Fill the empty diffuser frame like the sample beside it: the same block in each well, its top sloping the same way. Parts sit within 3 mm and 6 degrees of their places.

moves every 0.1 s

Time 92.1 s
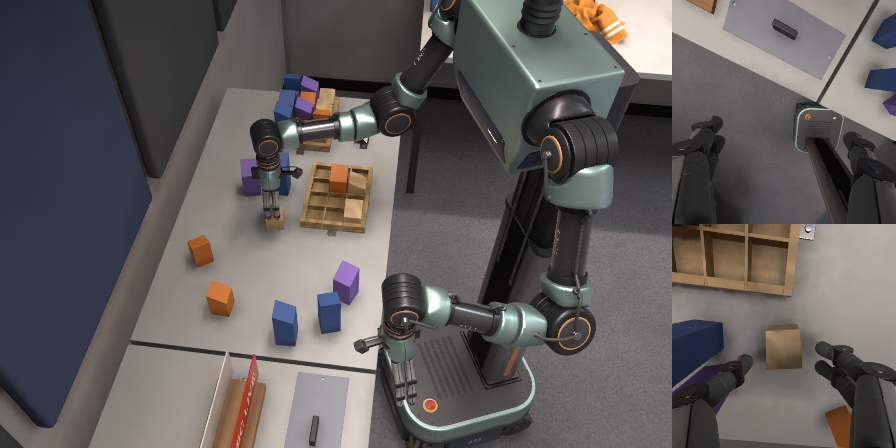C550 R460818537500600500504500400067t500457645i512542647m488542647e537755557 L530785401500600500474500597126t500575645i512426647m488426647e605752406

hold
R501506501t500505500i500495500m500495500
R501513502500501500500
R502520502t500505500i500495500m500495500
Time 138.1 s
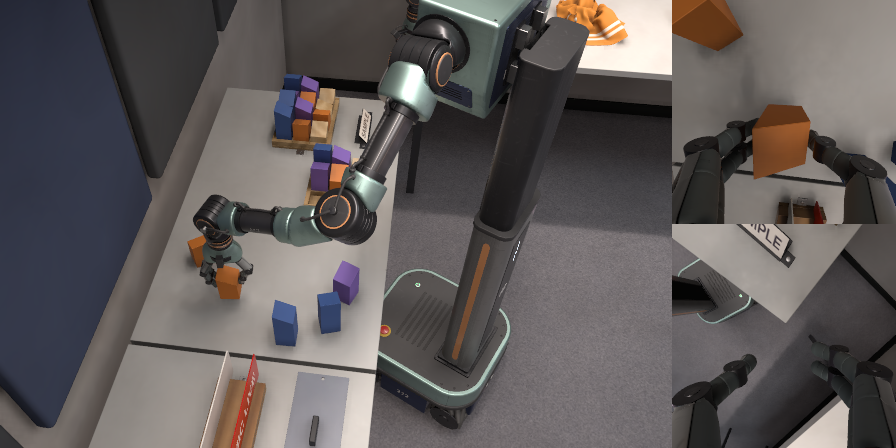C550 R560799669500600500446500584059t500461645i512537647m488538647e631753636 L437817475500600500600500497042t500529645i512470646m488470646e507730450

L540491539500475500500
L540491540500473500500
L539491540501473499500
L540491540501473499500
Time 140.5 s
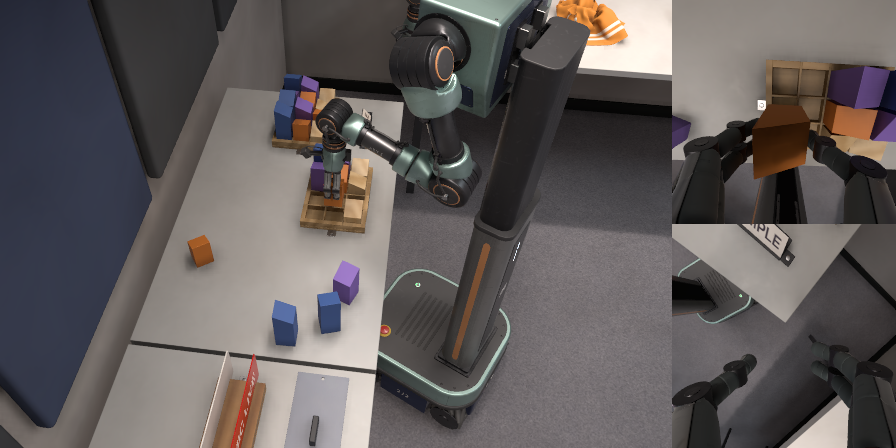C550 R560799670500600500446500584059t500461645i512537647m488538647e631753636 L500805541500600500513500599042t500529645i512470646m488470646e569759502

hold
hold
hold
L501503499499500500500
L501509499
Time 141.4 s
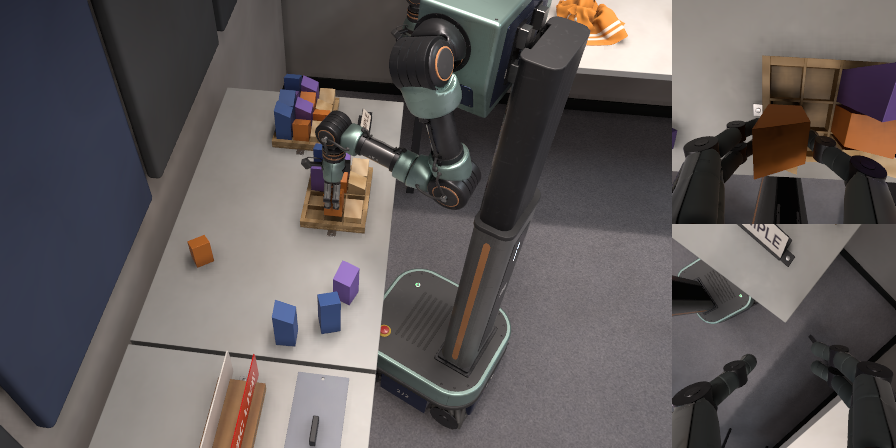C550 R560799670500600500446500584059t500461645i512537647m488538647e631753636 L500816541500600499513501599042t500529645i512470646m488470646e568759500

L501508499
hold
hold
hold
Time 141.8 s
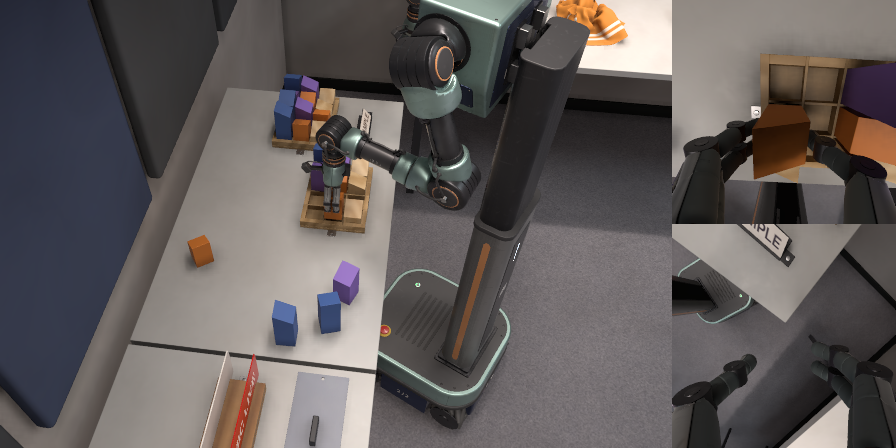C550 R560799670500600500446500584059t500461645i512537647m488538647e631753636 L500818541500600499513501599042t500529645i512470646m488470646e568759500

L501501499
L500503499
L500506498
L500508499
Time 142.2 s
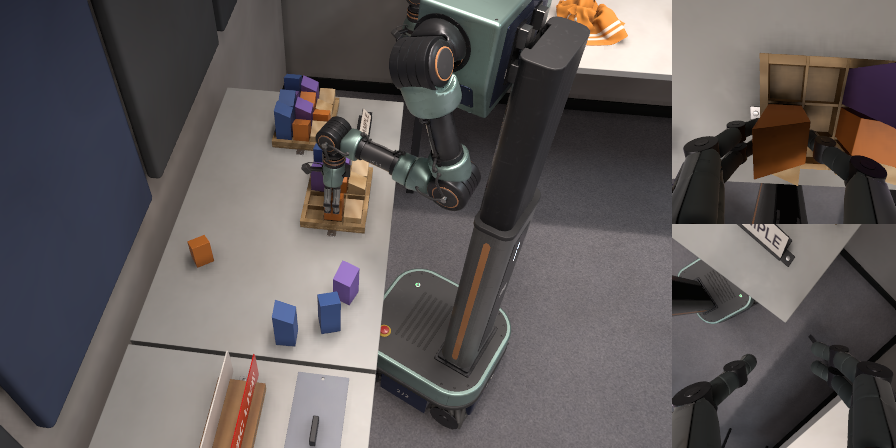C550 R560799670500600500446500584059t500461645i512537647m488538647e631753636 L500819541500600499513501599042t500529645i512470646m488470646e568759499

L501511499
L501511499
hold
L500502499
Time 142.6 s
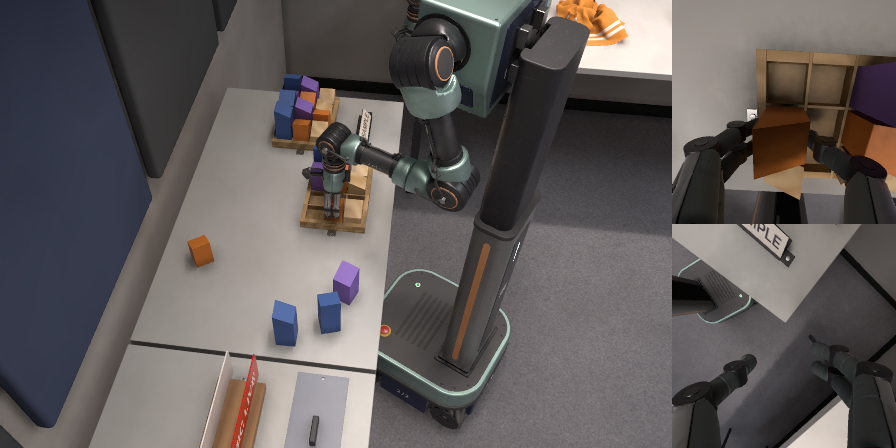C550 R560799670500600500446500584059t500461645i512537647m488538647e631753636 L500824541500600499513501599042t500529645i512470646m488470646e567759499

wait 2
Lt500481495i500516496m500516496
Lt500493499i500506499m500506499
Lt500501500i500499500m500499500
Lt500502500i500498500m500498500
Lt500503500i500497500m500497500
Lt500503500i500496500m500496500
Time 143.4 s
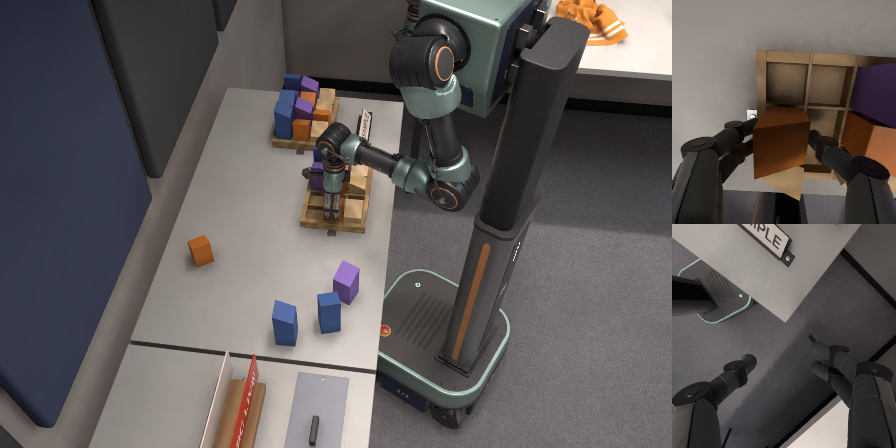C550 R560799670500600500446500584059t500461645i512537647m488538647e631753636 L500824541500600499513501599047t500533645i512468647m488468647e567759499

Lt500511500i500490500m500490500
hold
Lt500507500
hold
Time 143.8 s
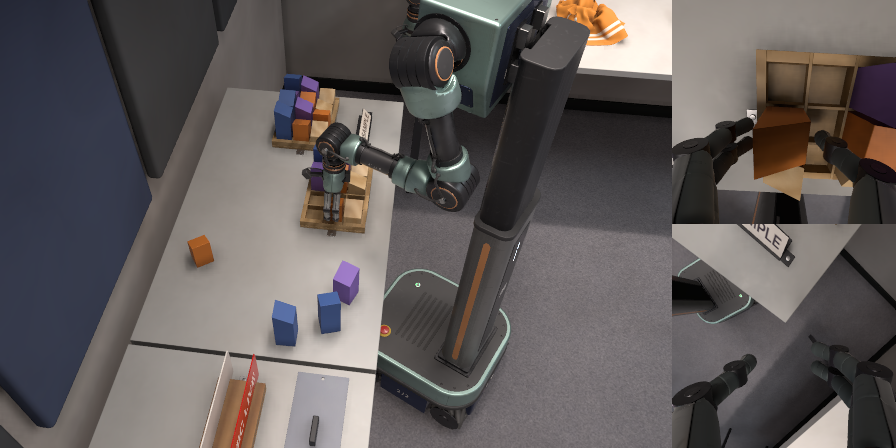C550 R560799670500600500446500584059t500461645i512537647m488538647e631753636 L500824541500600499513501599066t500542645i512459647m488459647e567759499

hold
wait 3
L501497499
L501490499
L500482499
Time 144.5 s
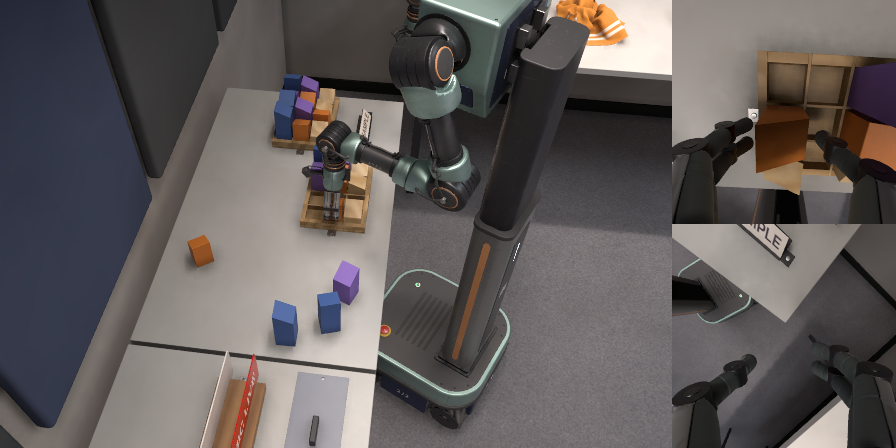C550 R560799670500600500446500584059t500461645i512537647m488538647e631753636 L500823541500600499513501599067t500543645i512458647m488458647e568759499

L498473498500501500500
L494468496500502500500
L481475492500506500500
L468486487500510500500
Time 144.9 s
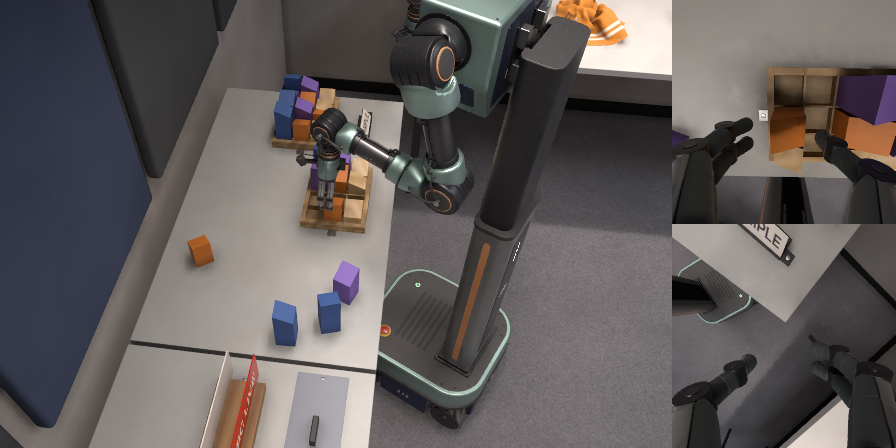C550 R560799670500600500446500584059t500461645i512537647m488538647e631753636 L495811539499600499519501598067t500543645i512458647m488458647e564760497

L456495482500514499500
L449499479500516499500
L445500478500517500500
L446500479501517500500
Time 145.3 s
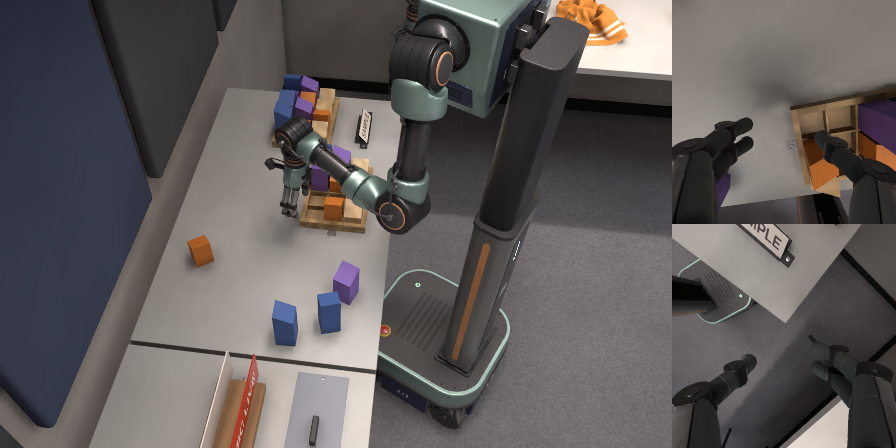C550 R560799670500600500446500584059t500461645i512537647m488538647e631753636 L477811532500600499537501593067t500543645i512458647m488458647e539760483

L448500479501517500500
L449500479500516500500
L448501479500516501500
L448501480500517501500
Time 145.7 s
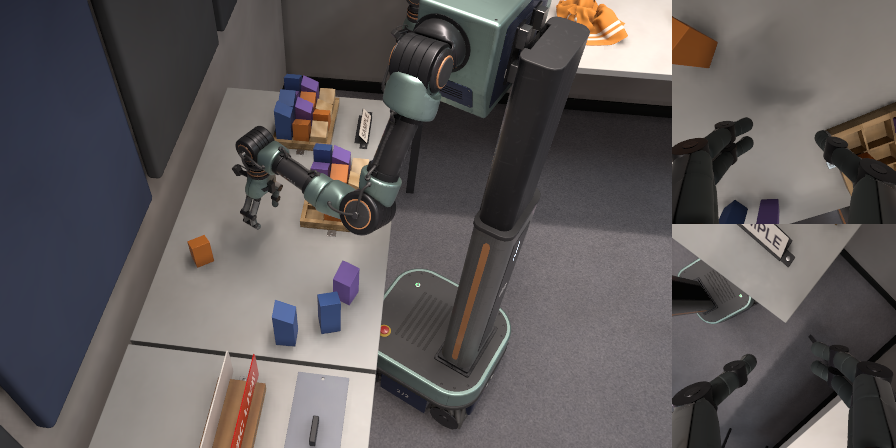C550 R560799670500600500446500584059t500461645i512537647m488538647e631753636 L452811522500600499561500579067t500543645i512458647m488458647e519754476

L447501479500517501500
L449501480500516500500
L448501480500517500500
L449501480500517501500
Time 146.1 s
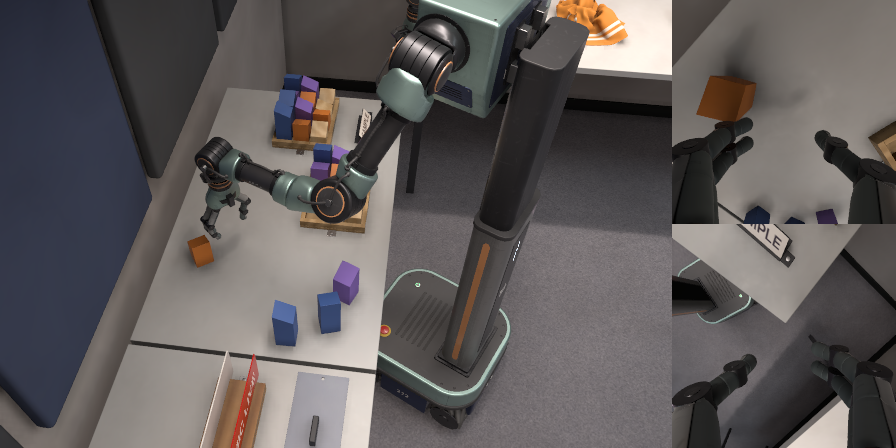C550 R560799669500600500446500584059t500461645i512537647m488538647e631753636 L430812514501600500578500563067t500543645i512458647m488458647e504749479

L451500481500516501500
L456500482500514501500
L469500487500510500500
L480500491500506501500
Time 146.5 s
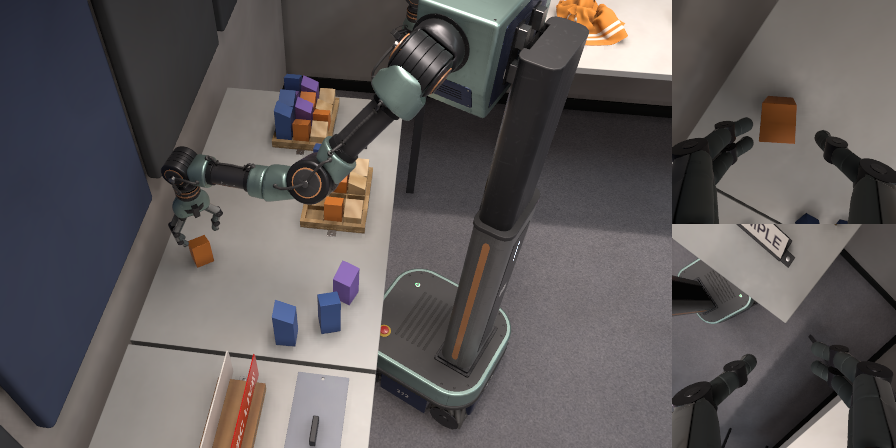C550 R560799670500600500446500584059t500461645i512537647m488538647e631753636 L415813508501600500587499549067t500543645i512458647m488458647e491742487

L492499496500503501500
hold
hold
hold
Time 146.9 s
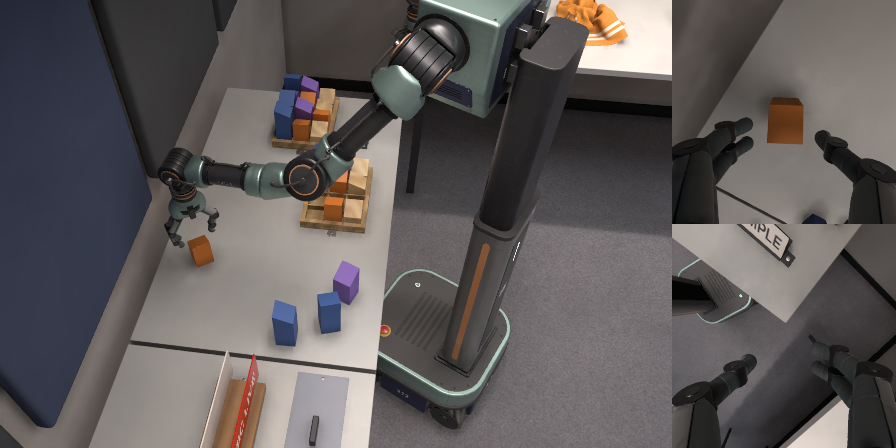C550 R560799669500600500446500584059t500461645i512537647m488538647e631753636 L412813507500600500588500547067t500543645i512458647m488458647e489741488

L502506501t500496500i500504500m500504500
L502514501500499500500t500495500i500505500m500505500
L502521501t500495500i500505500m500505500
L502524501t500495500i500505500m500505500
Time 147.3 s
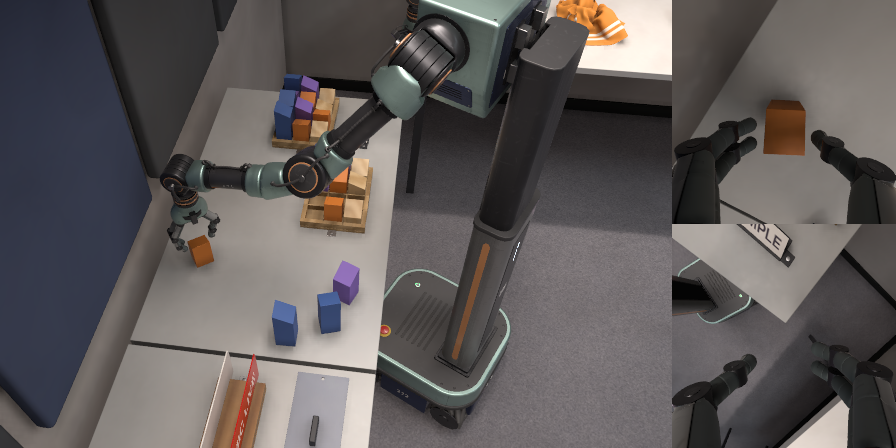C550 R560799670500600500446500584059t500461645i512537647m488538647e631753636 L413818507500600500588500547059t500539645i512462647m488462647e489741491

L502522500t500495500i500505500m500505500
L502515500t500495500i500505500m500505500
L502507500t500495500i500505500m500505500
Lt500495500i500505500m500505500
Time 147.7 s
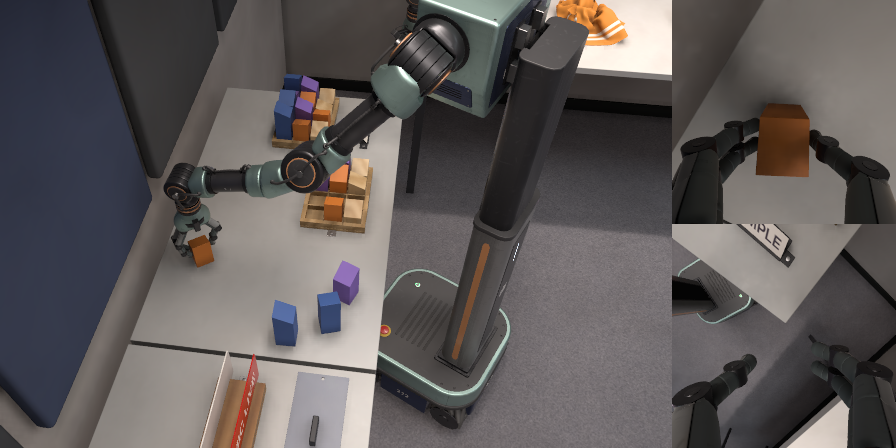C550 R560799670500600500446500584059t500461645i512537647m488538647e631753636 L413825507500600500588500547048t500533645i512468647m488468647e487741494

Lt500495500i500505500m500505500
Lt500499500i500501500m500501500
Lt500490497i500508498m500508498
L501498499t500480494i500515496m500515496
L501494499t500473490i500520494m500520494
L501489499
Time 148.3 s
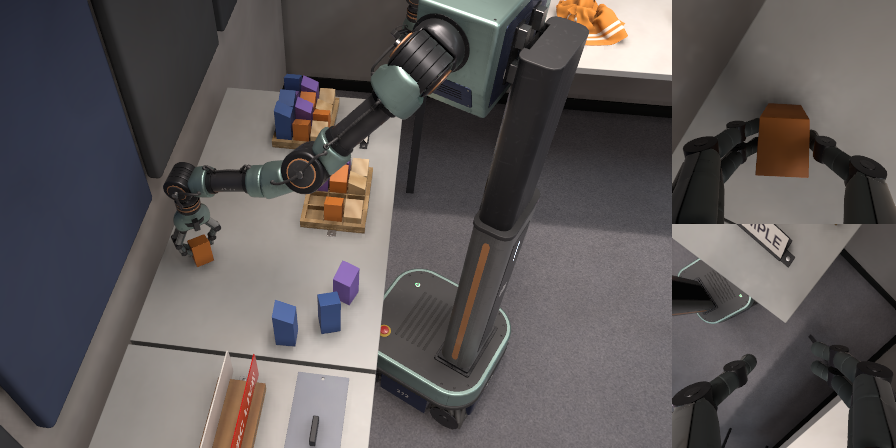C550 R560799670500600500446500584059t500461645i512537647m488538647e631753636 L413824507500600500588500547042t500529645i512470646m488470646e488741494

L501483500t500474491i500521494m500521494
L501479500
L501481500
L502488499
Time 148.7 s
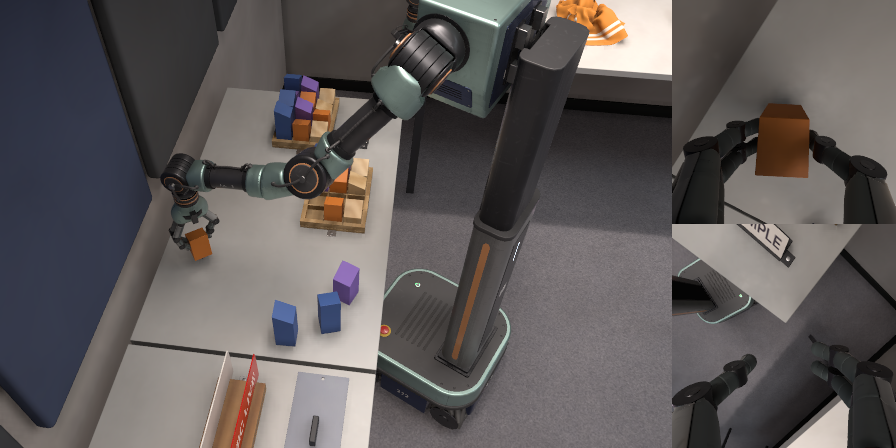C550 R560799669500600500446500584059t500461645i512537647m488538647e631753636 L413817507500600500588500547042t500529645i512470646m488470646e489741490

L502493499
L501496500
hold
hold
B499500500
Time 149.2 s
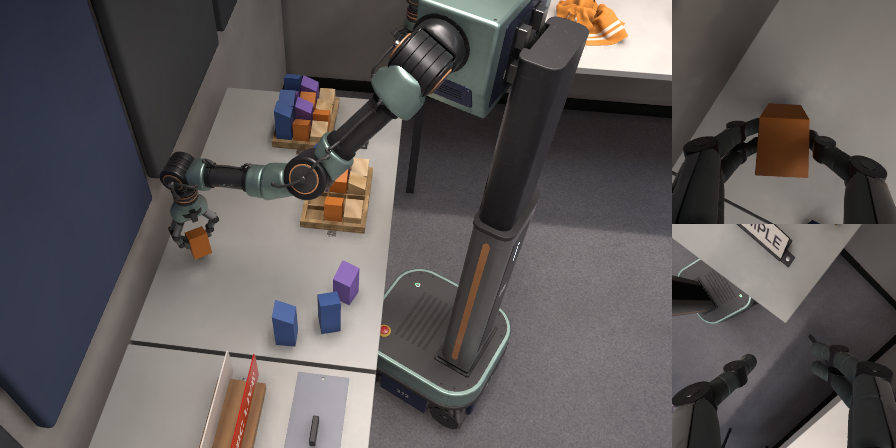C550 R560799670500600500446500584059t500461645i512537647m488538647e631753636 L413816507500600500588500548042t500529645i512470646m488470646e489741490

B493498501
B482493504
B469487506
L506496498 B457482509
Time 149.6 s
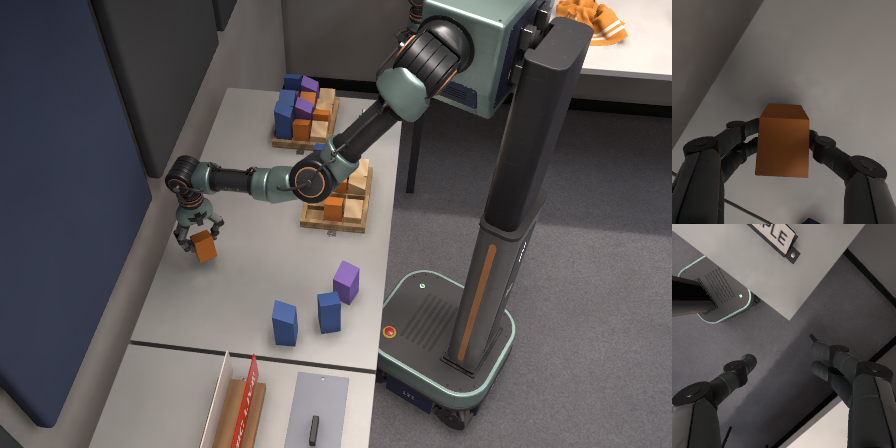C550 R564799668501600500445500584059t500461645i512537647m488538647e638753634 L418817504501600500588499548042t500529645i512470646m488470646e497741487

B449479510
B442477512
B440476512
B439475512
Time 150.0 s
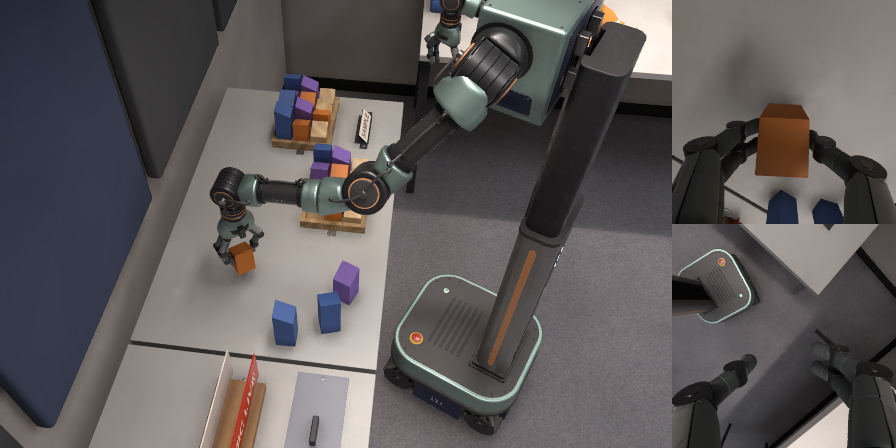C550 R586799661500600500443500582059t500461645i512537647m488538647e659753631 L446816493500600500586500551042t500529645i512470646m488470646e523741479

B445477511
B451480510
B460484509
B471488506
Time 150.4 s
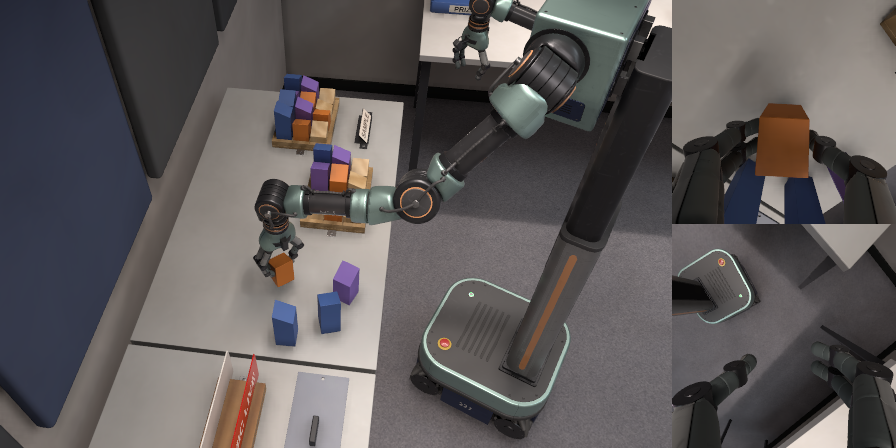C550 R605799657500600500440500580059t500461645i512537647m488538647e677753628 L470816485500600500584500554042t500529645i512470646m488470646e546741473

B484494503
hold
hold
hold
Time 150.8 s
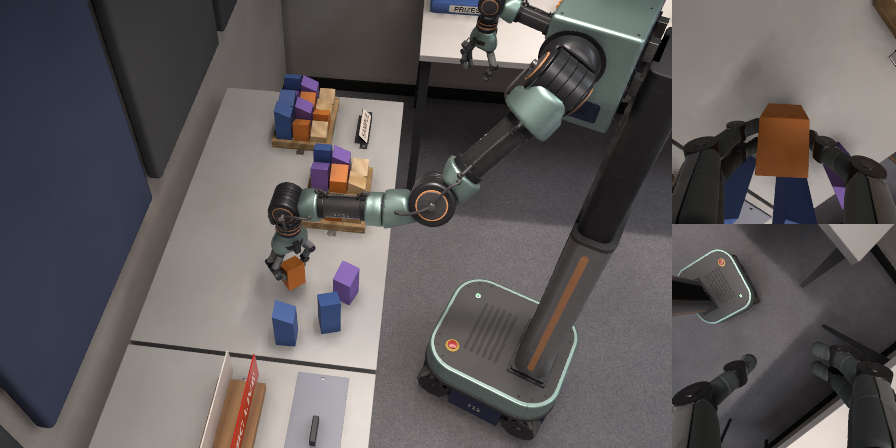C550 R608799656500600500440499580059t500461645i512537647m488538647e681753628 L474816483500600500584500554042t500529645i512470646m488470646e551741472

hold
hold
hold
hold
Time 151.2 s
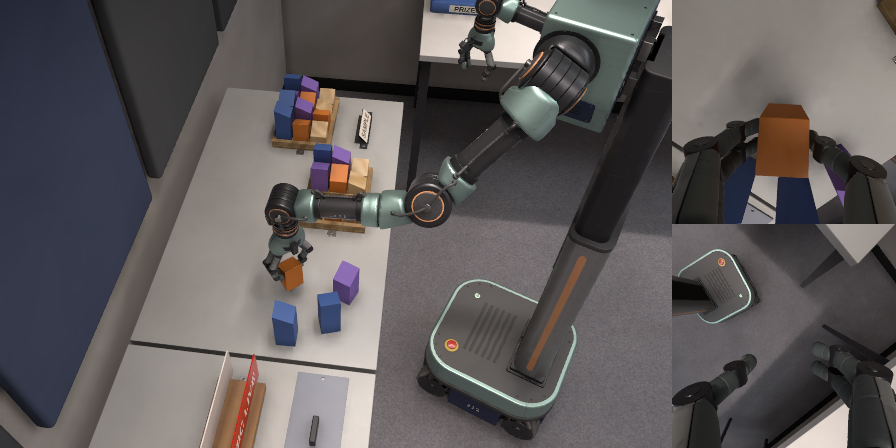C550 R608799656500600500440500580059t500461645i512537647m488538647e682753628 L474816483500600500584500554042t500529645i512470646m488470646e551741471

hold
hold
hold
L505496506500501500500
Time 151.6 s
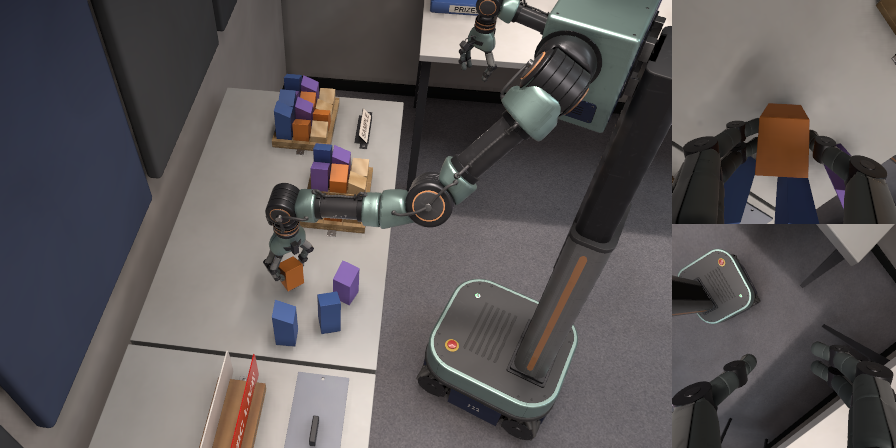C550 R608799656500600500440500580059t500461645i512537647m488538647e681753628 L473817483500600500584500554042t500529645i512470646m488470646e551741472

L510492513500503500500
L518487525500507500500
L523484535500511500500
L526482541500513500500
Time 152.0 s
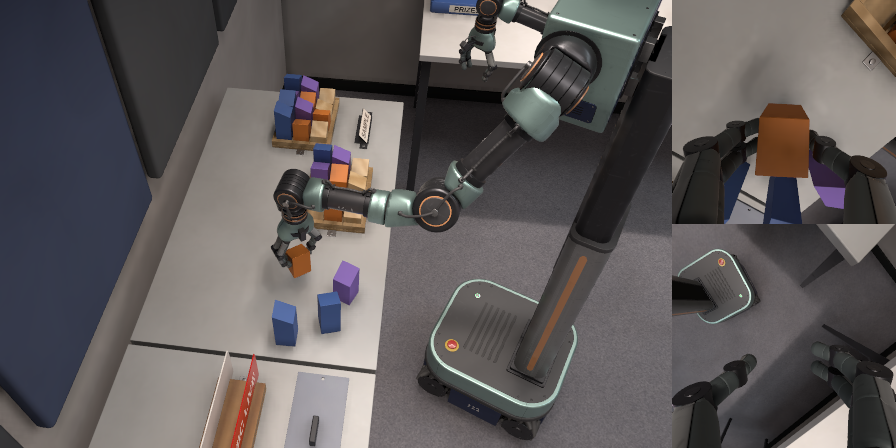C550 R608799656500600500440500580059t500461645i512537647m488538647e682753628 L479812492500600500589500546042t500529645i512470646m488470646e556745471

L526481543500513500500
L527480545500513500500
L526481543500513500500
L526480543500513499500
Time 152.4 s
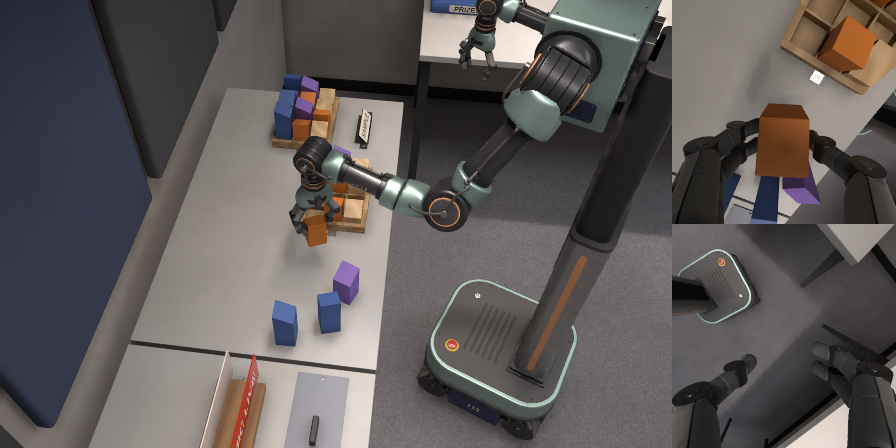C550 R608799656500600500440500580059t500461645i512537647m488538647e681753628 L490805511499600500596501528042t500529645i512470646m488470646e563751478

L527482543500513499500
L527486545500513500500
L528491546500514500500
L529495547500514499500
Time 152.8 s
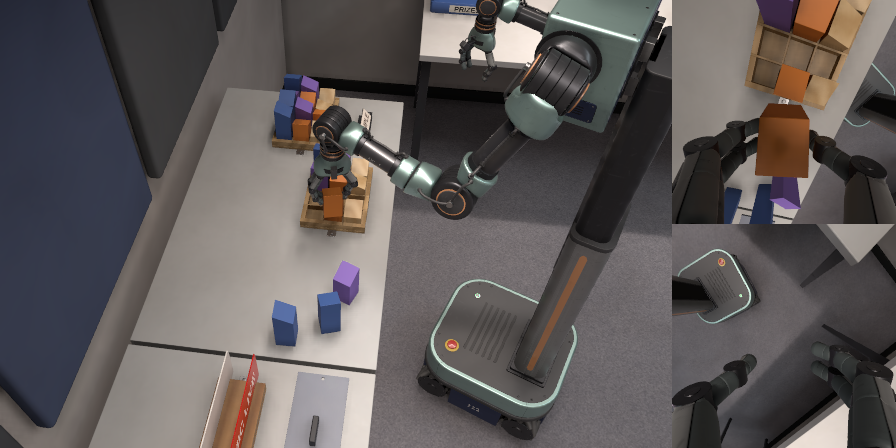C550 R608799656500600500440500580059t500461645i512537647m488538647e681753628 L501799530500600500600500509042t500529645i512470646m488470646e569756492

L528498545500513499500
L527499544501512500500
L524499539501511500500
L518499528500508500500
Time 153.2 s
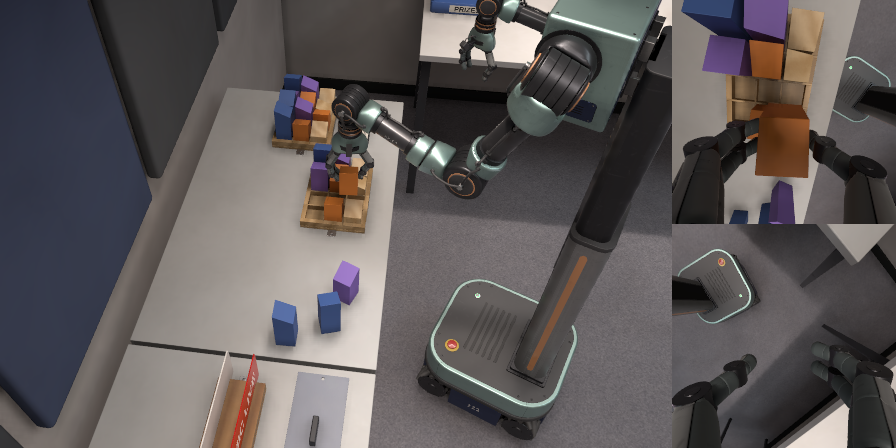C550 R608799656500600500440500580059t500461645i512537647m488538647e681753628 L511799548500600500600500492042t500529645i512470646m488470646e578757508

L511499517500505500500
L505500506
hold
L500499498
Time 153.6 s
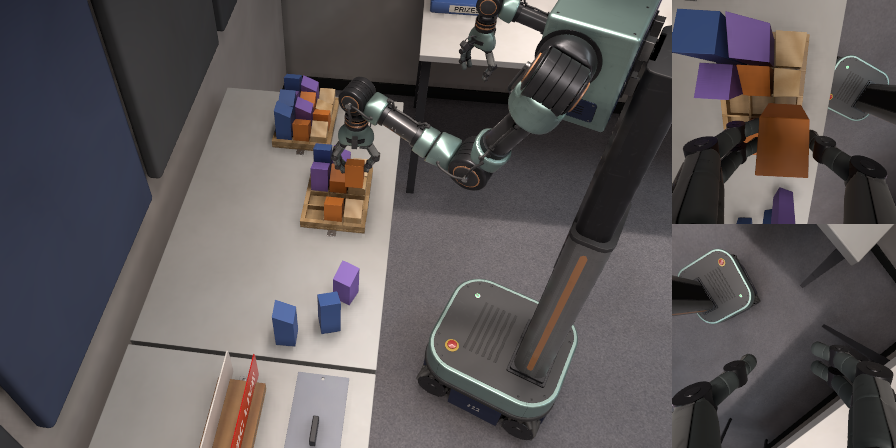C550 R608799656500600500440500580059t500461645i512537647m488538647e681753628 L514799553500600500599500487042t500529645i512470646m488470646e581757513

hold
hold
L501499499
L502501499
L505506497500500501500
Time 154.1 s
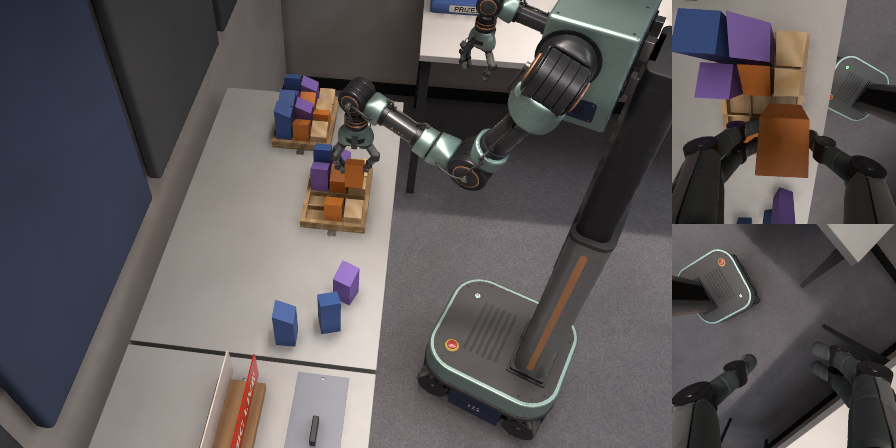C550 R608799656500600500440500580059t500461645i512537647m488538647e682753628 L514799553500600500599500488042t500529645i512470646m488470646e581757513

L505514497
L504523498500500501500
L501529499
L501531499
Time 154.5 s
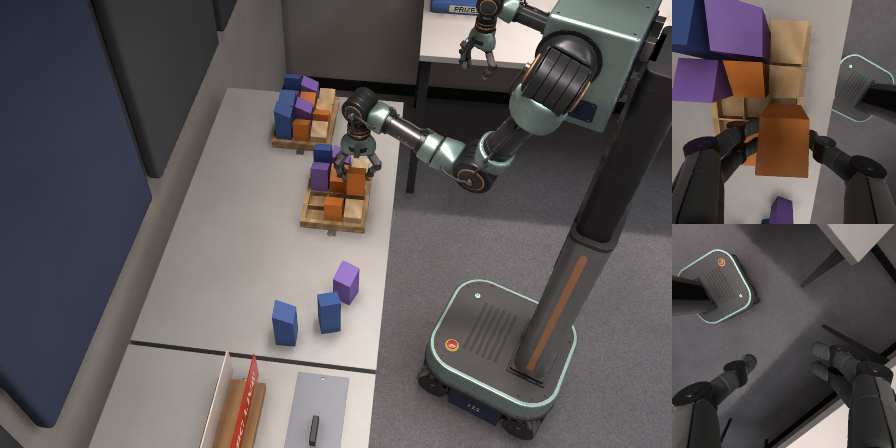C550 R608799656500600500440500580059t500461645i512537647m488538647e682753628 L515806552499600500599501488042t500529645i512470646m488470646e584758512

L500527499
L500520498
L501512498
L501504499
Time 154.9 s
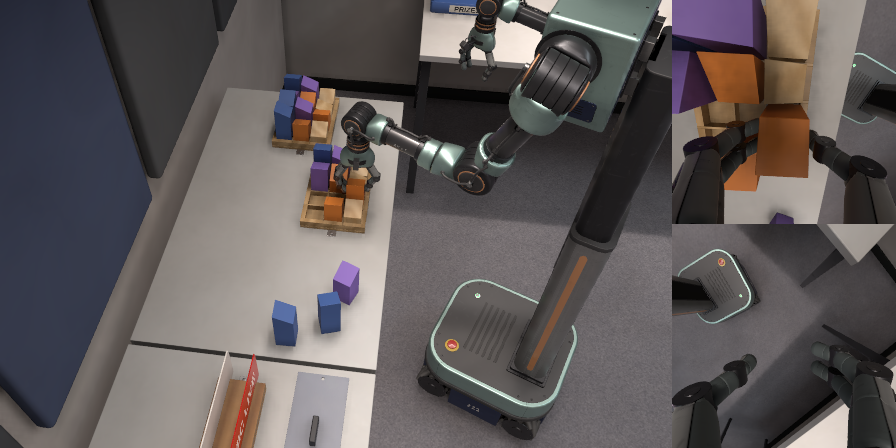C550 R608799656500600500440500580059t500461645i512537647m488538647e681753628 L515817552499600500599501488042t500529645i512470646m488470646e584759511

hold
hold
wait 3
L500498499
hold
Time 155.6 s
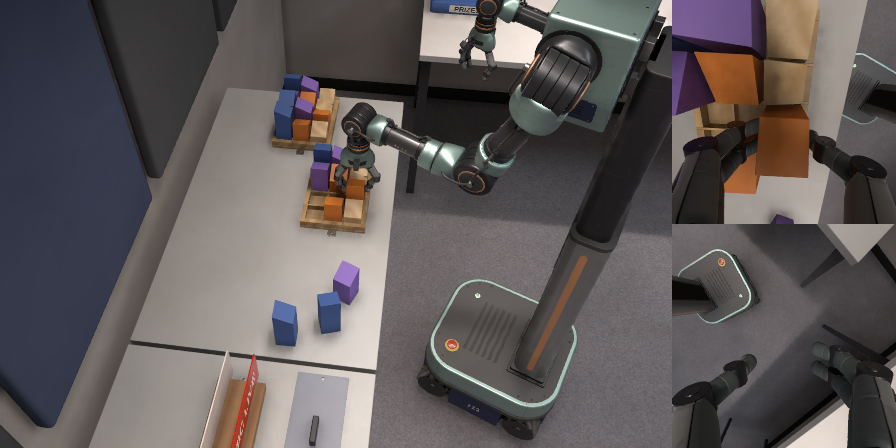C550 R608799656500600500440500580059t500461645i512537647m488538647e681753628 L515817552499600500599501488042t500529645i512470646m488470646e584759511

hold
hold
L500500499
L500502498
L500506498
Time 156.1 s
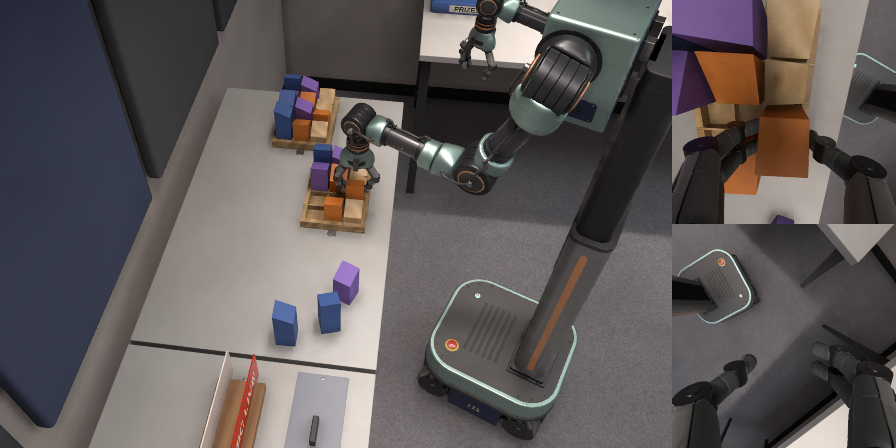C550 R608799656500600500440500580059t500461645i512537647m488538647e681753628 L515818552499600500599501488042t500529645i512470646m488470646e584758511

L501509499
L501511499
L501510499
L501507499
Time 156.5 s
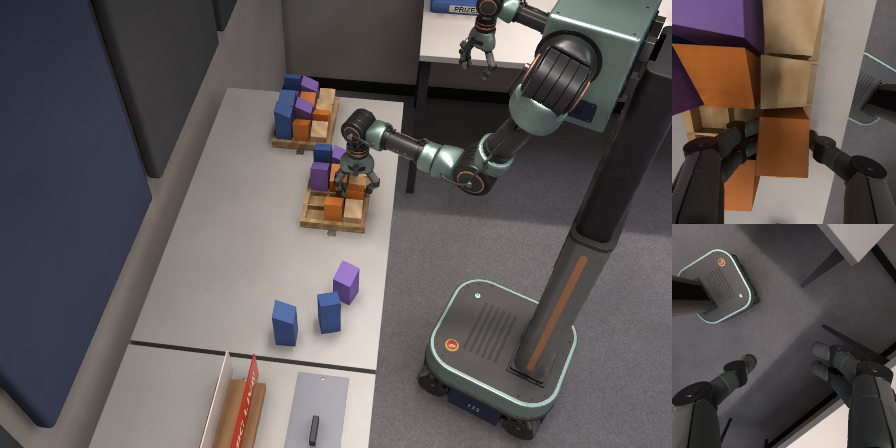C550 R608799656500600500440500580059t500461645i512537647m488538647e681753628 L515823552499600500599501488042t500529645i512470646m488470646e583758510

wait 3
Lt500487497i500511498m500511498
Lt500499500i500501500m500501500
Lt500501500i500499500m500499500
Lt500502500i500497500m500497500
Lt500503500i500496500m500496500
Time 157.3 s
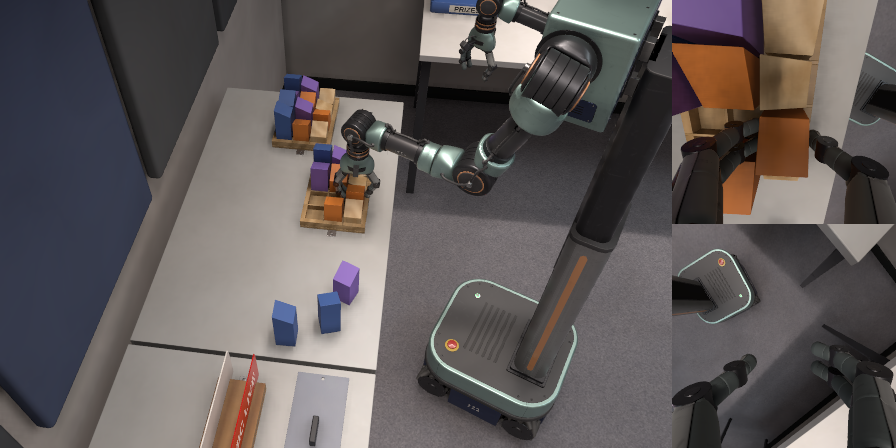C550 R608799656500600500440500580059t500461645i512537647m488538647e681753628 L515823552499600500599501488047t500532645i512468647m488467647e583758510

Lt500508500i500492500m500492500
Lt500511500i500491500m500491500
L500499499
hold
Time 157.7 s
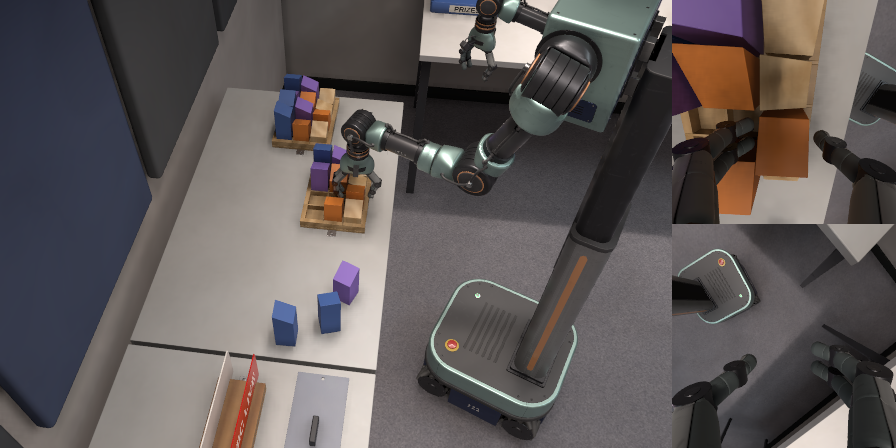C550 R608799656500600500440500580059t500461645i512537647m488538647e681753628 L515823552499600500599501488066t500542645i512459647m488459647e583758510

hold
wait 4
L501494499
L501486499
L500476497
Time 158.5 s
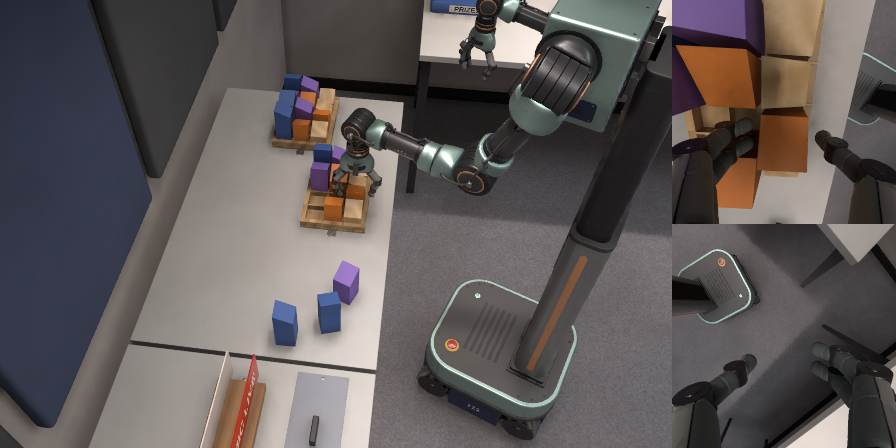C550 R608799656500600500440500580059t500461645i512537647m488538647e681753628 L515821552499600500599501488068t500543645i512458647m488458647e584759510

L498468493500498500500
L493470482500493500500
L487480466500485500500
L481489452500479500500
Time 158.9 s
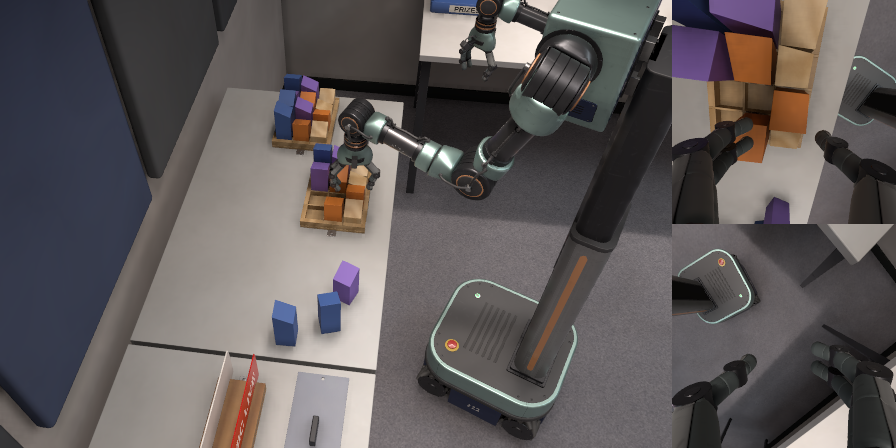C550 R608799657500600500440500580059t500461645i512537647m488538647e681753628 L512810545498600500600502498068t500543645i512458647m488458647e582759505

L478493446500477500500
L477493445500477500500
L477493444500476499500
L478493445500475499500
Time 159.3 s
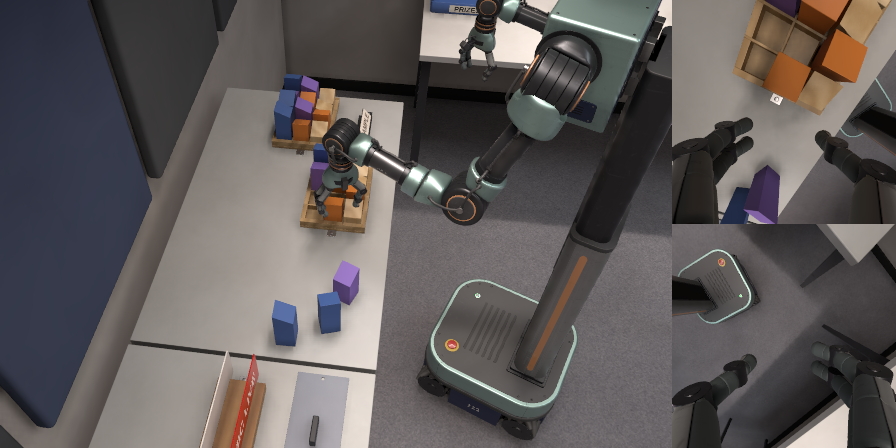C550 R608799656500600500440500580059t500461645i512537647m488538647e681753628 L503807523499600499595501531068t500543645i512458647m488458647e573757485

L479493446500476500500
L478493446500476500500
L478493445500476500500
L478493446500476500500
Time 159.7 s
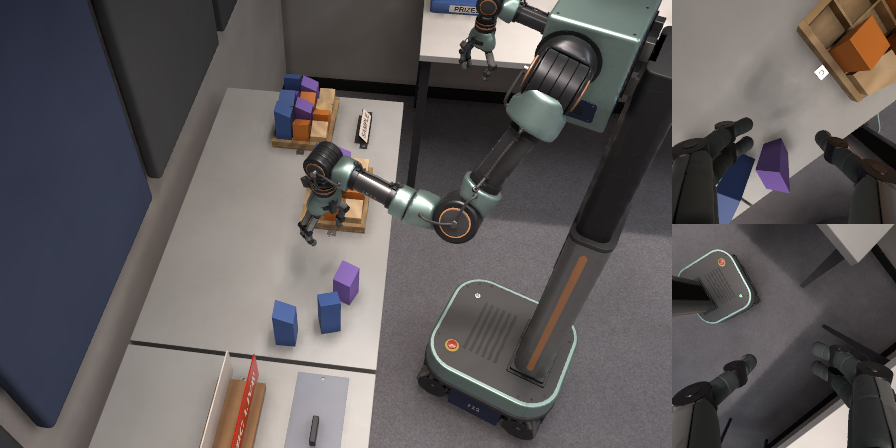C550 R608799656500600500440500580059t500461645i512537647m488538647e681753628 L494805500500600499579500562068t500543645i512458647m488458647e565750466

L479493446500476500500
L478493445500475501500
L478493445500475501500
L478495445500476500500
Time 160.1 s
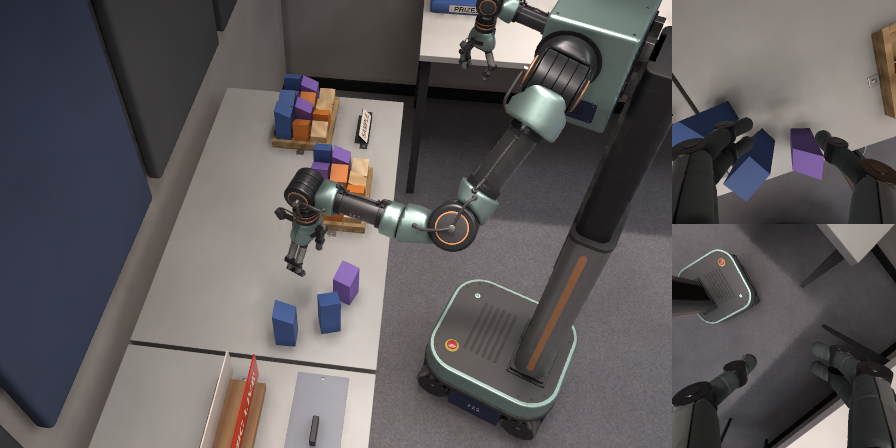C550 R608799656500600500440500580059t500461645i512537647m488538647e681753628 L484802478500600499552500586068t500543645i512458647m488458647e560740453

L478497446500477500500
L479498448500477501500
L480498450500478501500
L484499459500482500500
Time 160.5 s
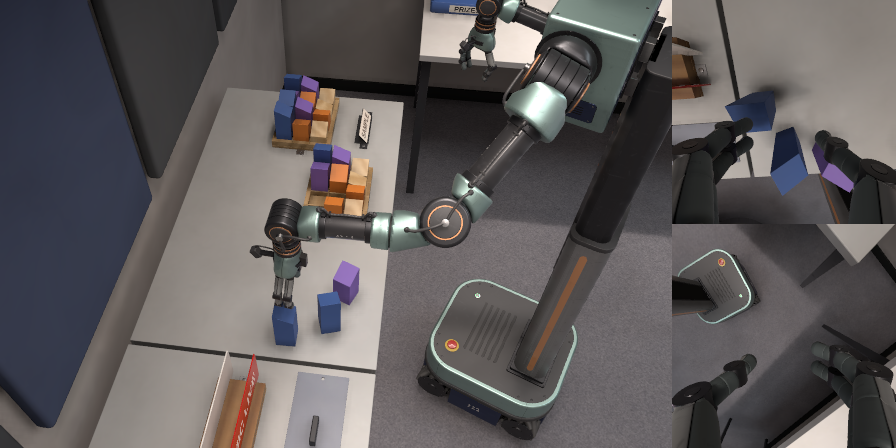C550 R608799656500600500440500580059t500461645i512537647m488538647e681753628 L476802458500600500525500597068t500543645i512458647m488458647e554732450

L490499471499488500500
L495499484499494501500
L499498494499498501500
hold
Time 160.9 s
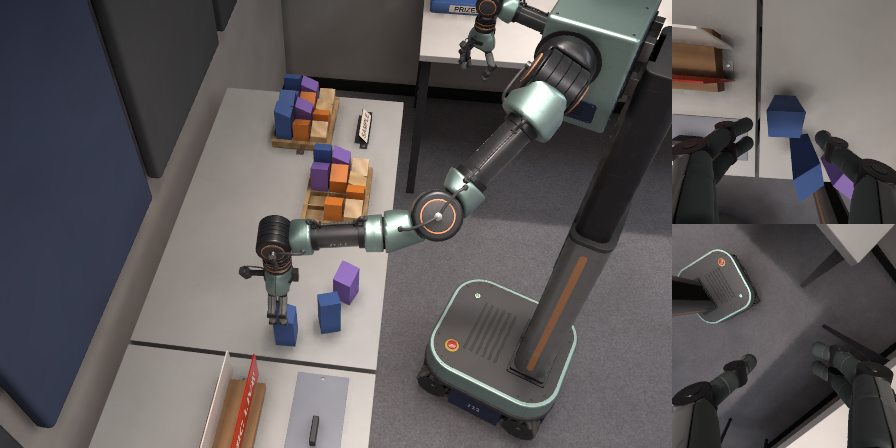C550 R608799656500600500440500580059t500461645i512537647m488538647e681753628 L472802447500600500510500600068t500543645i512458647m488458647e550729451

hold
hold
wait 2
L502499501
hold
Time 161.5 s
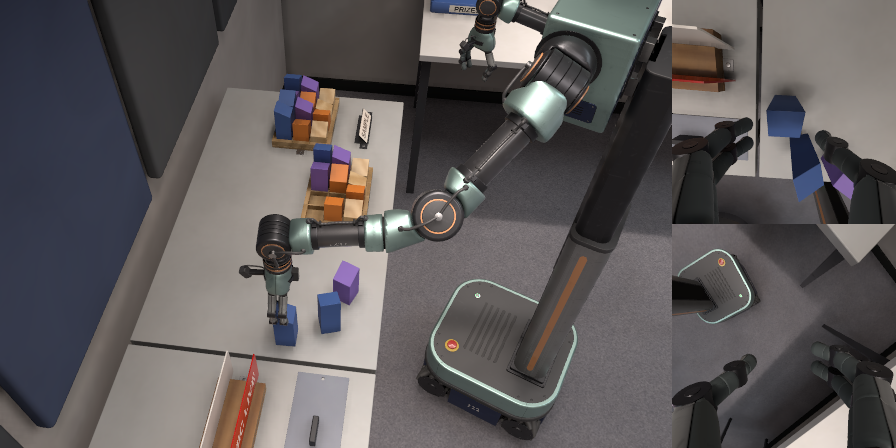C550 R608799656500600500440500580059t500461645i512537647m488538647e681753628 L472802448500600500510500599068t500543645i512458647m488458647e551729451

hold
hold
L502506500t500495500i500505500m500505500
L502513500500499500500
